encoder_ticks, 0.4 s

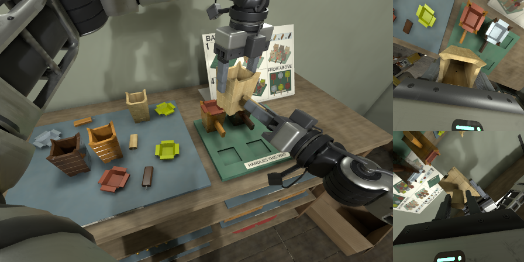R joints 65 38 -87 118 -28 -23 -55, 459 61 1092, 55 83 0, -72 48 50, 34. L joints 107 27 -96 79 -76 95 -72, 505 127 1114, 0 1 -100, 83 -55 -1, 71. Torso joints 462. Base. Head 26 45. Camera 113 36 1338, 63 32 -71, 45 -90 0
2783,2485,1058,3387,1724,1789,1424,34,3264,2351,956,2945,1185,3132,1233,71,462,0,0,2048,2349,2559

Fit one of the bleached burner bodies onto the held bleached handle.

2977,2470,845,3388,1569,1704,1069,34,3264,2351,956,2945,1185,3132,1233,61,463,0,0,2048,2349,2559
